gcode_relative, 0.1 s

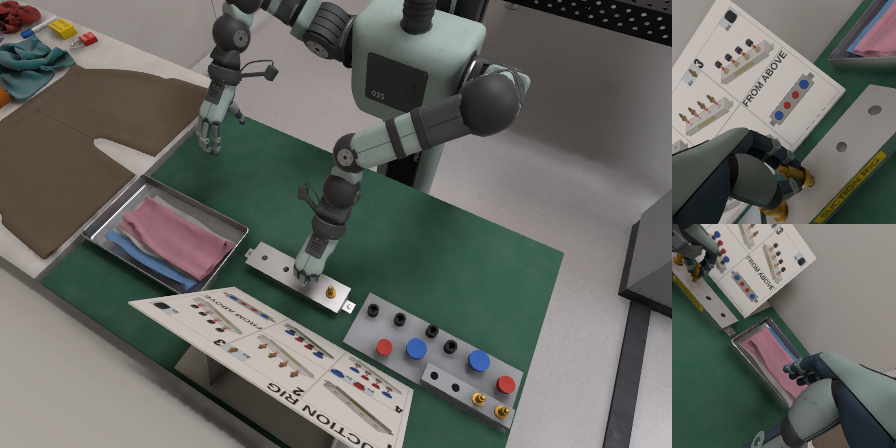R 430 -247 176, -1 0 -100, 100 1 -1, 81, tips 12 -11 103, 18 88 105, 4 90 105, -11 90 102. L 577 44 59, 11 0 -99, -99 -2 -11, 2, tips 10 -29 104, 22 -46 105, 6 -43 105, -8 -36 46. Base. Camera 832 267 802, -45 -27 -85, -51 86 -1

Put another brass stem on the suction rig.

T2 G91 G1 X0.2 Y-0.2 Z-2.0 A0.2 B-0.1 C0.0 S0.0
